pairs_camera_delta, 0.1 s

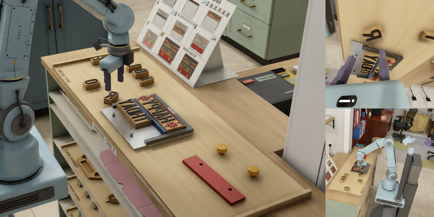R -133 -93 1677, -2 87 50, 47 -43 77, 60. Camera 860, 3 -86 -51

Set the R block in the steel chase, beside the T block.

position x=-15 y=+0 z=+26 rotation rx=+0.3 ry=-4.7 rz=-2.4
